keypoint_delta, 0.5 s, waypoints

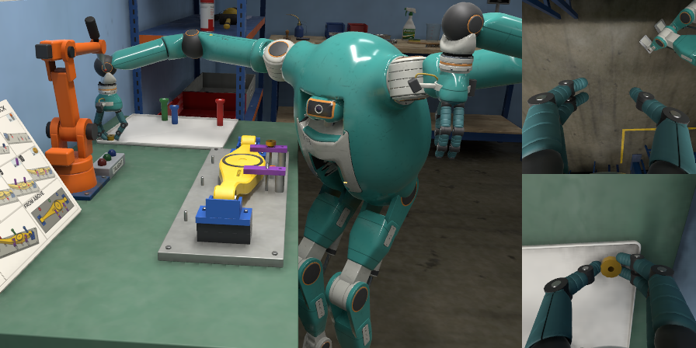R -494 508 1733, 1 100 1, -100 1 10, 20, tips 0 -18 145, 12 18 146, -12 20 146. L 369 297 1008, -1 100 1, 14 -1 99, 59, tips 0 39 145, 12 -38 147, -12 -38 147. Base. Camera 1330, 1 34 94, 100 -3 0

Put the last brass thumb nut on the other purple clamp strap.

R557466512484500511517500486t500515494i500488497m500487496 L500500500501500504500500495t500501500i500499500m500500500
